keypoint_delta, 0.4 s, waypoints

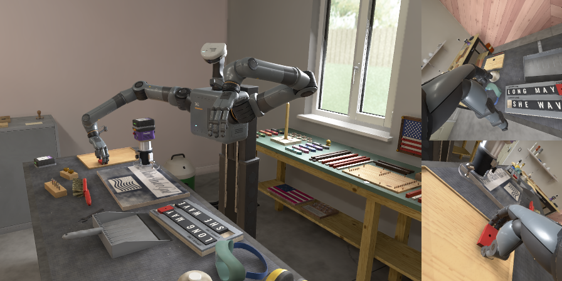R -607 649 1926, 1 100 -2, 62 -2 -79, 52, tips 17 12 123, 27 81 125, 6 81 124, -13 41 64. L 34 300 1236, 0 100 -1, 38 1 93, 96, tips 17 13 122, 29 -106 123, 6 -107 125, -18 -107 121. Base. Camera 674, 0 27 96, 100 -1 0

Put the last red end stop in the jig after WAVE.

R500460495510501489492501512t501513499i499493500m500493500r500500496 L500500500 B500500500
